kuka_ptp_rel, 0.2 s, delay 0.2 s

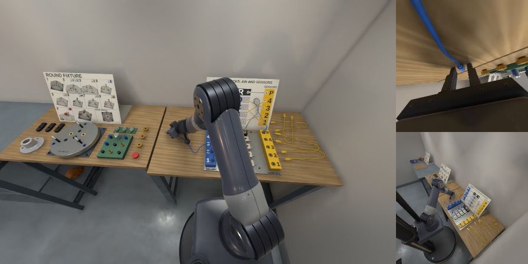R joints -29 51 90 102 22 55, 538 364 17, 38 63 -68, -87 50 -1, 27. Torso joints 502. Base. Camera 17 159 662, 63 4 -78, 6 -100 0

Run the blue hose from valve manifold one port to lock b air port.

PTP_REL {A1 -0.16, A2 -0.10, A3 0.13, A4 0.66, A5 -0.41, A6 -0.19}
GRIP(0.0)
